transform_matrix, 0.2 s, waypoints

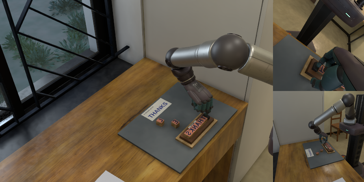R 436 61 64, 0 0 -100, -100 5 0, 18, tips 15 24 124, 15 71 126, 6 43 74, -10 40 66, -21 39 59. Camera -25 982 1040, 49 -58 -65, -79 -61 -6
matrix: -0.051 -0.999 0.004 0.436 -0.999 0.051 0.003 0.061 -0.003 -0.004 -1.000 0.064; gripper: 0.018; thumb: 0.015 0.024 0.124; index: 0.015 0.071 0.126; middle: 0.006 0.043 0.074; ring: -0.010 0.040 0.066; little: -0.021 0.039 0.059

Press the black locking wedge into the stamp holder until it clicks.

matrix: -0.051 -0.999 0.004 0.438 -0.999 0.051 0.003 0.061 -0.003 -0.003 -1.000 0.059; index: 0.015 0.070 0.126
